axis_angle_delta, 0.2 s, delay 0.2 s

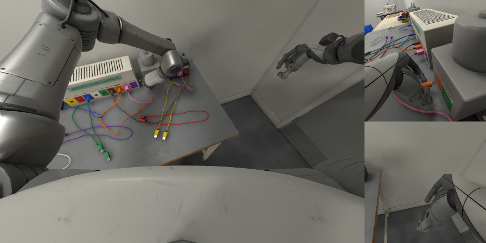R 530 -393 1048, 9 33 -94, 96 -26 0, 13, tips 16 30 122, 18 71 123, 7 47 80, -11 44 71. L 650 176 855, 38 16 -91, 38 -92 0, 2, tips 18 -38 122, 19 -64 124, 7 -49 68, -11 -46 60. Base. Head 0 62. Camera 120 -3 1390, 47 0 -88, 0 -100 0

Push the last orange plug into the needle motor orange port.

right position: 0.0 0.0 0.0; gripper: 1.3; thumb: 0.0 0.0 0.0; index: -0.1 0.0 0.0; middle: 0.0 0.0 0.0; ring: 0.0 0.0 -0.1
left position: 0.8 0.2 0.0; rotation: -0.05 0.29 -0.96 1.2; gripper: 0.0; thumb: 0.0 -0.6 -0.2; index: 0.1 0.6 -0.3; middle: 0.0 0.0 0.0; ring: 0.0 0.0 0.0
base: 0.0 0.0 0.0
